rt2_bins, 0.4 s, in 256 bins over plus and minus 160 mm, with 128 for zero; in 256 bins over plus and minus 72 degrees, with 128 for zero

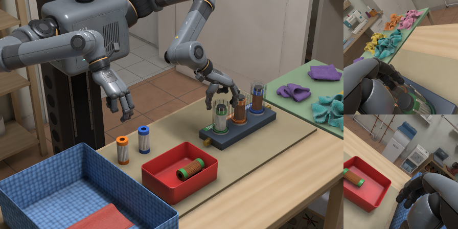R 535 -211 1078, 0 0 -100, 100 0 0, 49, tips 17 14 123, 26 79 125, 6 80 125, -13 40 67. L 596 159 984, 1 -1 -100, -42 -91 0, 67, tips 17 -5 124, 27 -89 125, 6 -88 125, -13 -40 67. Base. Camera 1738 -1019 1990, -64 54 -54, 65 76 -1

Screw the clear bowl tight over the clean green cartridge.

0 128 128 128 128 128 128 125 128 128 128 128 128 128 128 128 128 128 128 128 128 129 127 129 128 202 76 128 128 128 128 128 128 128 128 128 128 128 128 128 128 128
